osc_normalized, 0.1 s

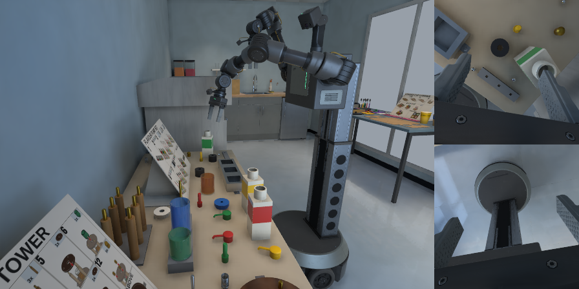R 367 -124 524, 0 0 -100, 0 -100 0, 110. L 617 -1 246, 27 13 -95, 44 -90 0, 80. Base. Camera 772 1276 486, -13 -95 -29, -99 14 -1

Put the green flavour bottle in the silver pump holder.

[0.000, 0.000, 0.000, 0.000, 0.000, 0.000, -1.00, 0.013, -0.080, -0.063, 0.009, -0.029, -0.211, -0.45, 0.000, 0.000, 0.000]
